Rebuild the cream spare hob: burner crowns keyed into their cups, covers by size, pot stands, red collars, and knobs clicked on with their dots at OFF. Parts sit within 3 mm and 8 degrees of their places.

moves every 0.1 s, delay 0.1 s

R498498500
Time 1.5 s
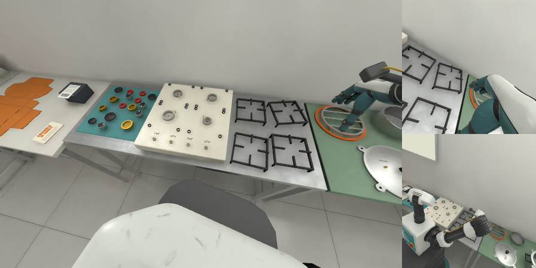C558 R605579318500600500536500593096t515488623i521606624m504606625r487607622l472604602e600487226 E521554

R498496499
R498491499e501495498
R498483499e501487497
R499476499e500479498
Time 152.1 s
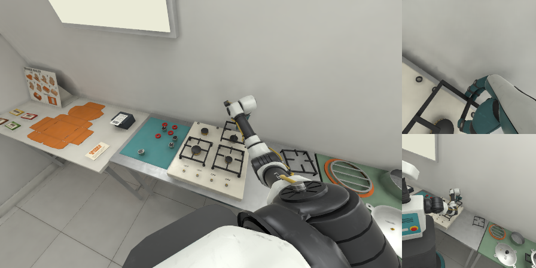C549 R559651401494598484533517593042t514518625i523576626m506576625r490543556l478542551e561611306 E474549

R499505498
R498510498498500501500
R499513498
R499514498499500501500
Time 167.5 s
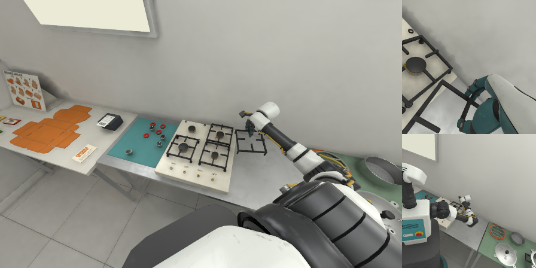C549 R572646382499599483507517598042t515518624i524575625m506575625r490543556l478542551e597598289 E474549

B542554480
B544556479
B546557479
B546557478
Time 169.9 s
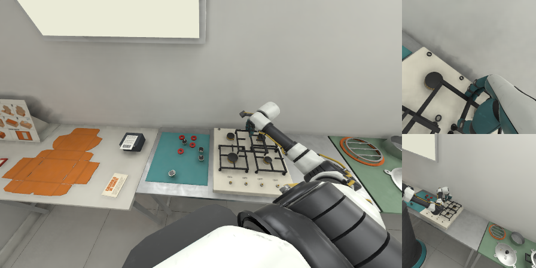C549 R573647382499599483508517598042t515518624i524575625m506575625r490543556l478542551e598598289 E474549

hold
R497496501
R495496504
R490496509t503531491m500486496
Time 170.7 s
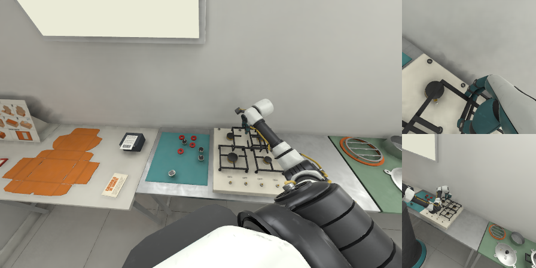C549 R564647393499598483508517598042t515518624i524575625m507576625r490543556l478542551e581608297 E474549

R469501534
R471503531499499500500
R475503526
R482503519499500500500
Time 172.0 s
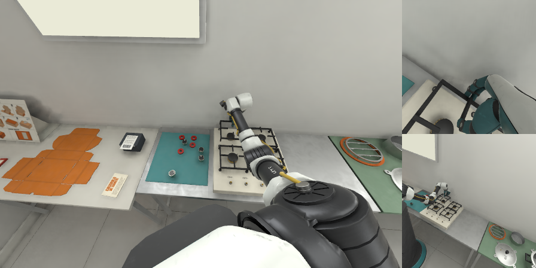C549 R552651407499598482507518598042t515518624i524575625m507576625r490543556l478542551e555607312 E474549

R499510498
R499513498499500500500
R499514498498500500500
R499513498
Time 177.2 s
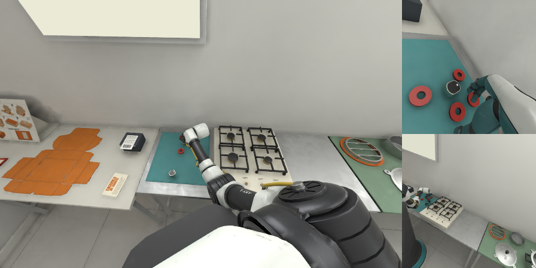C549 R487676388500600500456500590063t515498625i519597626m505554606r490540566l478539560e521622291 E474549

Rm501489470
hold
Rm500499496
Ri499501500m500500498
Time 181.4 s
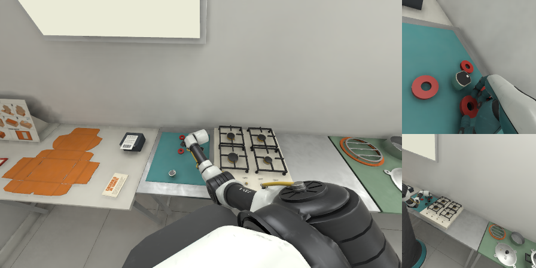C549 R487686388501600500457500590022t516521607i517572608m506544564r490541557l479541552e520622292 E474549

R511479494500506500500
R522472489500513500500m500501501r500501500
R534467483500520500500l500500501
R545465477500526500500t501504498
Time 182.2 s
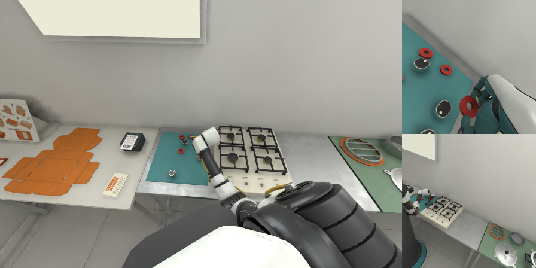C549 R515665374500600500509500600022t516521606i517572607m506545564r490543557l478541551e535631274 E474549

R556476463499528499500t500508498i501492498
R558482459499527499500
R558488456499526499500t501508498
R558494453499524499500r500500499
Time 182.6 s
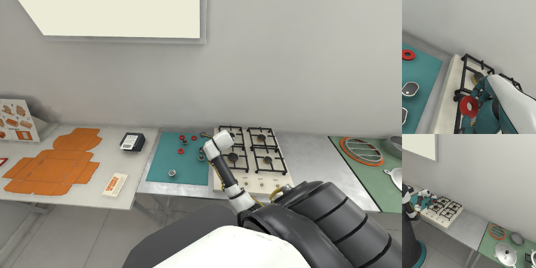C549 R537658359500600500543500590022t516521607i517572607m506545563r490543556l478541551e551632264 E474549

R556498451500522499500
R553502451500519500500
R550504451499516500500
R549507449499513499500
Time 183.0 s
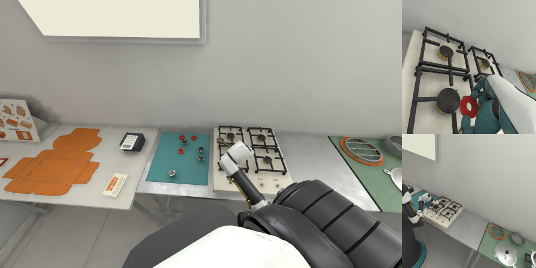C549 R560658339500600500566500575022t516521607i517572607m506545563r490543556l478541551e577625251 E474549

R547510447499511499500
R543514448499509500500t501507497i501494498
R536516453499507500500t501504498i501496499
R526517464i500497499r500500501
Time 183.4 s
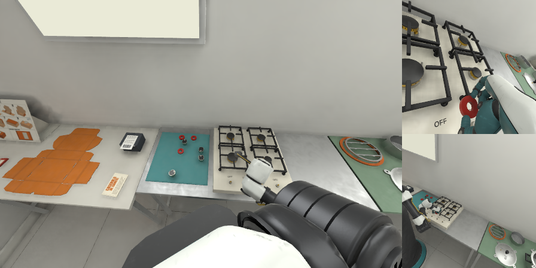C548 R576664320500600499574500567022t517521607i517572607m506545563r490543556l478541551e604601242 E474549

R517515475500503500500t500503499m500500501l501500501
R509510487
R503506494m500500502r500500501
R500502498499500499500
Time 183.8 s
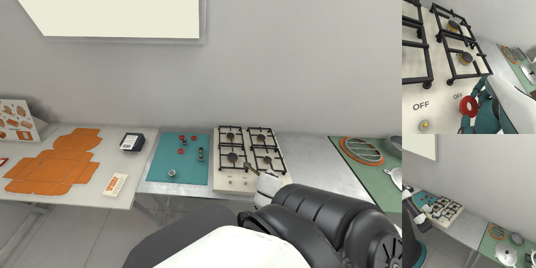C548 R580668315500600500575500566022t517521607i517572607m506545564r490543557l478541552e608594238 E474549

hold
hold
R499499501500500500500
hold
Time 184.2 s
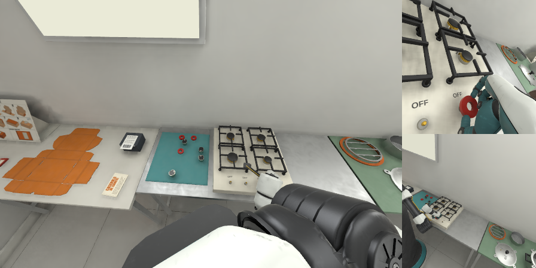C549 R580668315500600499575500566023t517521607i517572607m506545565r490543557l478541552e608595238 E474549

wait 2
R498499500
hold
R497500501
R496500502
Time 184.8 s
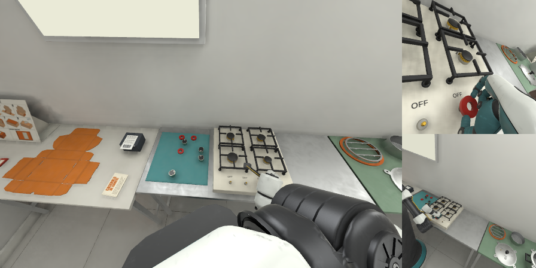C549 R580669315500600499575501566023t517521607i517572607m506545565r490543557l478541552e608595238 E474549

hold
hold
hold
R499501500
R500503500
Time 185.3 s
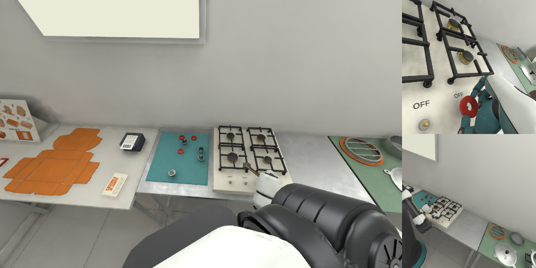C549 R580669315500600499575500566023t517521607i517572607m506545565r490543557l478541552e606596237 E474549

R500505500499500501500
R499505500
R499505500
R498505500
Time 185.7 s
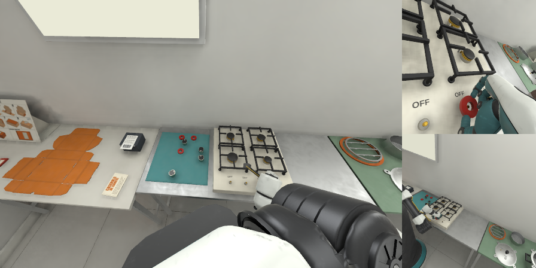C549 R580671315499600498575502566023t517521607i517572607m506545565r490543557l478541552e606597237 E474549

R498504501
R498503501
R499503500
R499503500
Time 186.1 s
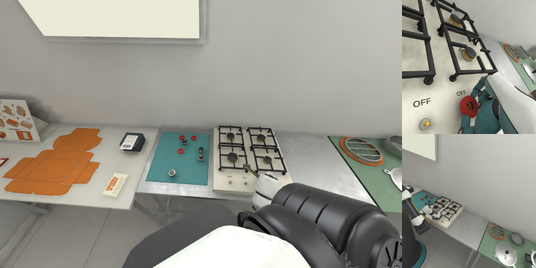C549 R580673315499600498575502566023t517521607i517572607m506545565r490543557l478541552e604599235 E474549

R498503501
R498503501
hold
hold
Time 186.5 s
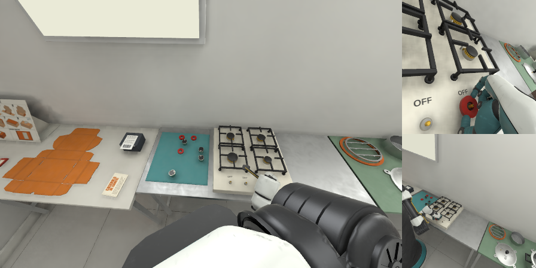C549 R580674315499600498575502566023t517521607i517572607m506545565r490543557l478541552e602601235 E474549

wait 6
R499498501t499502500i500498500
Rt499500500i500499500
R499497500t500498500i500502500
R499497500t499496500i500504500
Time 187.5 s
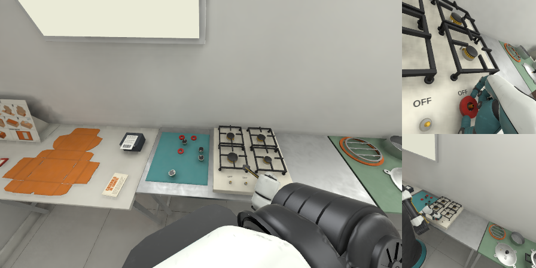C549 R580674315499600498575502566024t516520607i516574608m506545565r490543557l478541552e603600235 E474549

R499496500t498492504i498509504m500499502r500500502l500499502
R498496501t499493504m500499505r500498504l500498504
R498494501t500496503i499504503m500500506r500500504l500499503
R497492502m500500506r500498506l500500503
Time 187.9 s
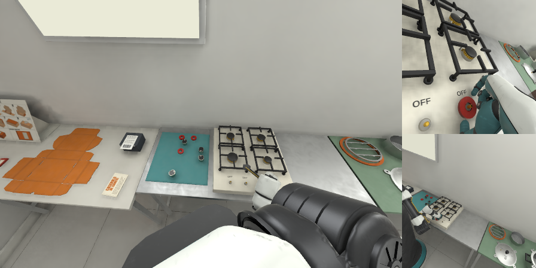C548 R580673315499600498575502566035t515512611i515582612m506544569r490541561l478540555e604599236 E474549

R493485506m500500504l500500503
R486478512500499500500m500499503l500500502
R476472523500498500500r500500502l500500502
R466471532500497500500m500500501
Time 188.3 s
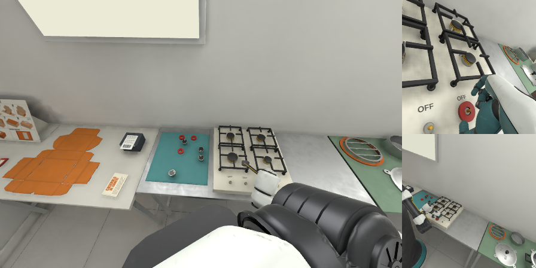C548 R574664321499600498574502567034t515513611i515581612m506543574r490540566l478540558e604600240 E474549

R458475540500496499500l501500501
R453481543500494499500l501499501
R449486548500492500500
R447490550500491500500
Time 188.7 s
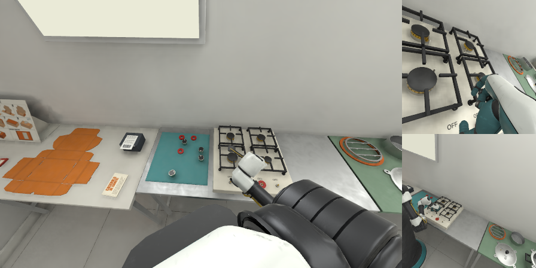C549 R559658335500600498570502572034t515513611i515581612m506544574r490540566l479539559e579623248 E474549

R446493553501489500500
R446496553501487499500
R446498553501485499500
R446501552501483500500
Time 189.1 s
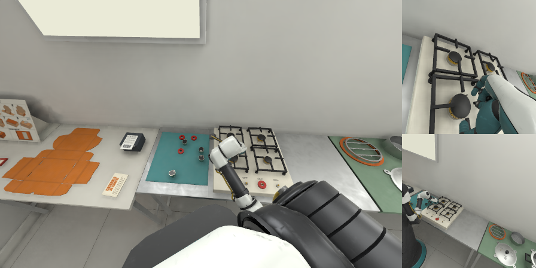C549 R536657358501600498555501584034t515513611i515581612m506544574r490540566l479539559e549633263 E474549

R447506551501482500500
R447511551501480500500
R447515551501479501500
R448517550501478501500
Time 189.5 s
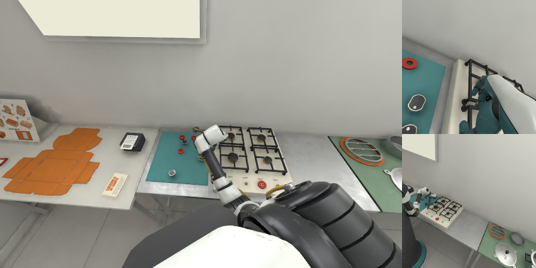C549 R519661375501600498534501594034t515513611i515581612m506544574r490540566l479539559e532630278 E474549

R451518548502477501500
R453519545502477501500
R456520543502476501500
R459520541501477501500
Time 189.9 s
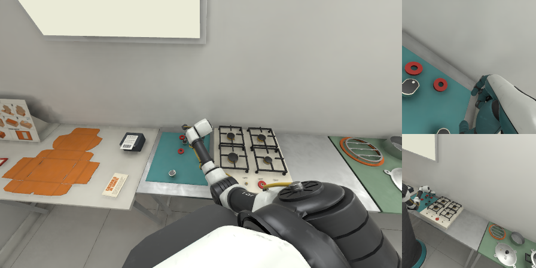C549 R500668393501600499504501600034t515513611i515581612m506544574r490540566l479539559e522622292 E474549

R466519534501480501500
R474516526501485501500
R486511514502491501500
R494506506
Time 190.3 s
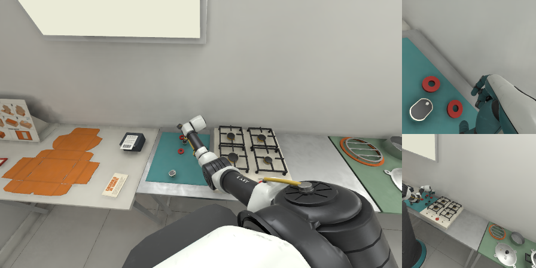C549 R489674404501600500482500598034t515513611i515581612m506544574r490540566l479539559e516611304 E474549

R500503500501499500500
hold
R501499498500500500500
hold
hold
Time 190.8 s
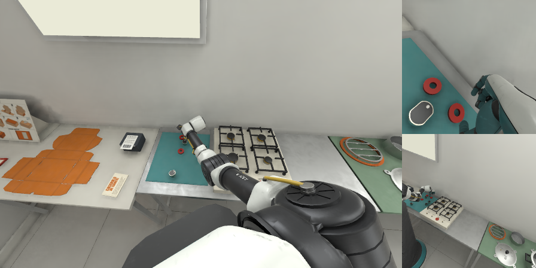C549 R489675404500600500481500598034t515513611i515581612m506544574r490540566l479539559e515611305 E474549

R500504498
R500510497
R500514497
R499515497
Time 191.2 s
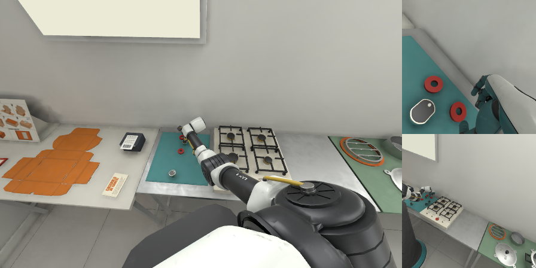C549 R489680404500600500481500598034t515513611i515581612m506544574r490540566l479539559e515610306 E474549

R499514497
R499514498
R499512498
R500511498
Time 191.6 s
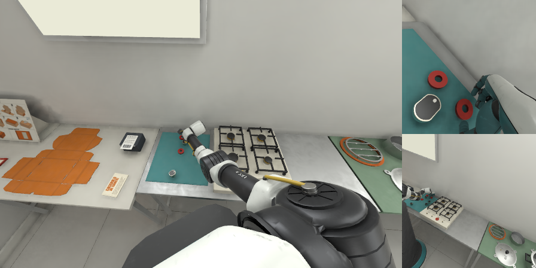C549 R489685403500600500481500598034t515513611i515581612m506544574r490540566l479539559e514608308 E474549

R500506499
R500504499
R500500499
R500499498
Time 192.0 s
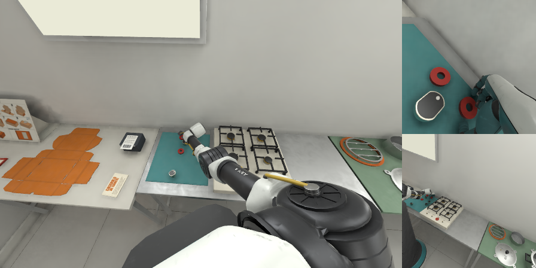C549 R489688403500600500481500598034t515513611i515581612m506544574r490540566l479539559e513605310 E474549

hold
R500499498
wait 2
R500500498t501505496i501495496
R500501498
R500502499
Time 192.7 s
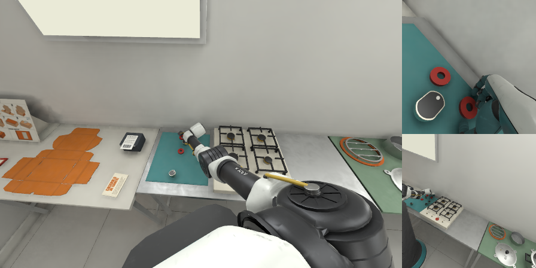C549 R489688403500600500481500598031t516515609i516578610m506544574r490540566l479539559e513605310 E474549

R499500500t500505499i500497499
R499500499t501505500i501495500
R500500498
Ri501495500
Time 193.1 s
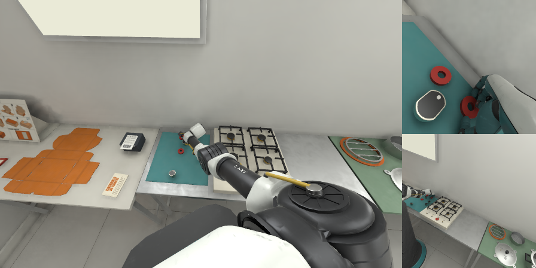C549 R488689404500600501481499598023t517521607i517573608m506544574r490540566l479539559e512602312 E474549

R500500497t500499500i500499500
Rt499502499i500496499m500500498r500500498l500500499
Rt500505498i501494498m500500497r500500497l500500497
R500500497t500506498i501493498m500500497l501500497
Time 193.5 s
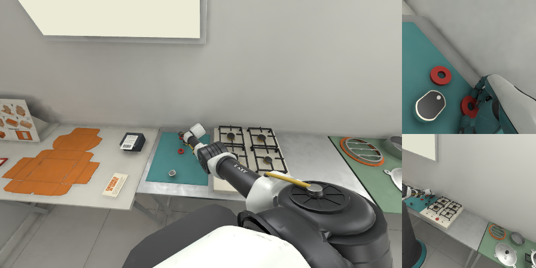C549 R489689404500600501481499598022t516521606i517572607m506544573r490540565l479539558e512602312 E474549

Rt500508498i501492498m500500497r500500497
Rm500500497r500500497l501501498
Rm500500497l500500498
R500496498m500500497r500500497l500500498
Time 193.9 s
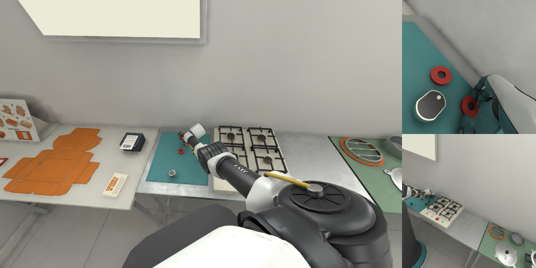C549 R488689404500600501481499598021t516521606i517572607m506544569r491540561l479540555e512602313 E474549

R500493497499500500500m500500497r500500497l500500498
R501490497
R501489495500499500500t501507498m500500497r499501497l500501498
R504487491500496500500
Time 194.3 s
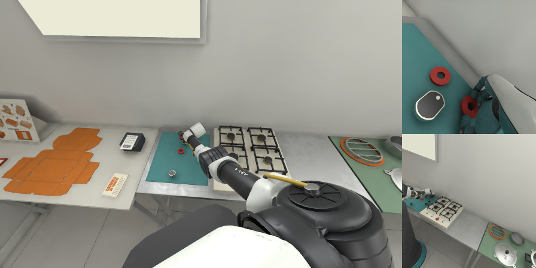C549 R489687403500600500481500598021t516522606i517572608m506544566r490540558l479540553e514607308 E474549

R507484486500493500500
R510481483500490500500m500501498r500501499l500501499
R513479478500487500500
R515477474500484500500
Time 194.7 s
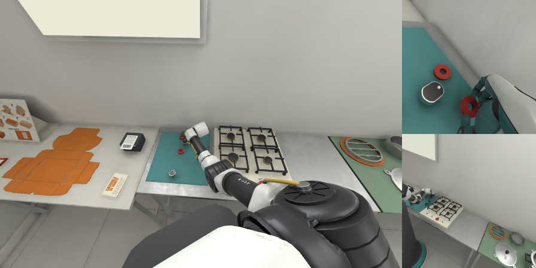C549 R493681397500600500469500595021t517522606i517572608m506545563r490542557l478541551e521618299 E474549

R517476469500482500500r500501499l500501499
R520474464500479500500
R524471457500475500500
R528468452499471500500
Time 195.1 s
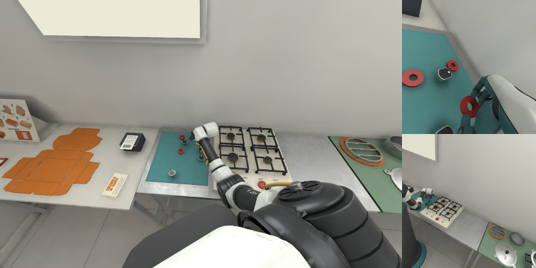C549 R502670382501600501441500581021t517522606i517572608m506545563r490542556l478542551e535626288 E474549

R531468447499468500500
R533470443499465500500
R535475440499464500500
R535481438499463500500
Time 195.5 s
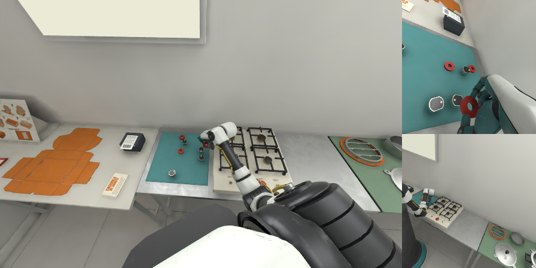C549 R513661363501600501414500552021t517522606i517572608m506545563r490542556l478542551e561627279 E474549

R536490437498462500500
R536497437498461500500
R537503437498461500500
R536509438498462500500
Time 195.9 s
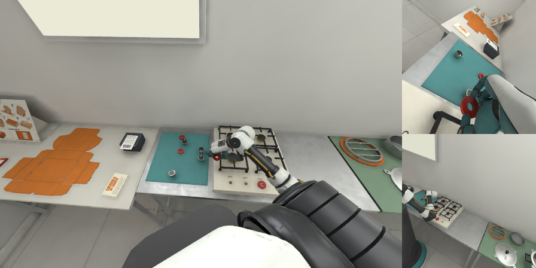C549 R526659339501600501400501503021t517522606i517572608m506545563r490542556l478542551e594610275 E474549

R534515443498465500500
R528519452499471501500
R522520464499478501500
R514517477499485500500
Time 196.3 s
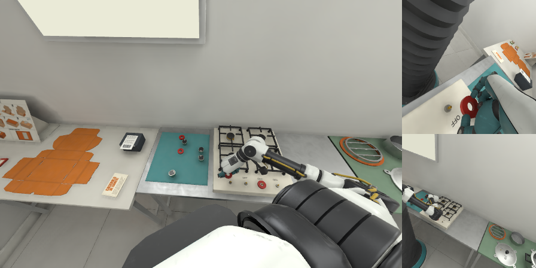C549 R538665320500600501407500463021t517522606i517572608m506545563r490542556l478542551e607594273 E474549

R508511489
R503505496500497499500t499507499i502491497r500501500
hold
hold
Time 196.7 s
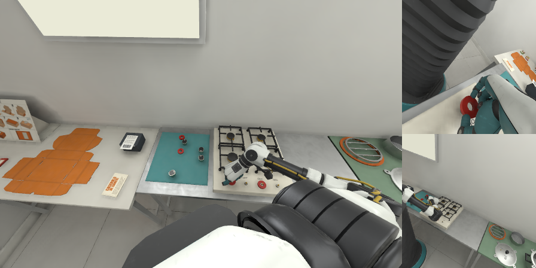C549 R540668317500600501410501456021t517522607i517571608m506545563r490543556l478542551e607595271 E474549

hold
R498502502498500500500
R498504502497500500500
R498506502497500499500
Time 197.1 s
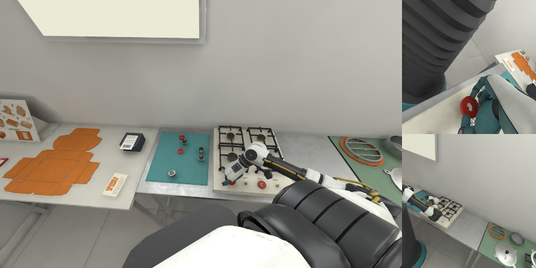C549 R540669317500600499410500456021t516522607i517571608m506545563r490543556l478542551e605598271 E474549

R498506502
R498506501
R499505501
R499504500
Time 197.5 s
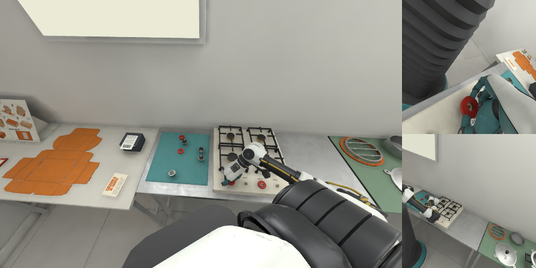C549 R540672317501600497410500456021t516522607i517571608m506545563r490543556l478542551e602603269 E474549

R499503500
R499503500
R499503500
R498503500
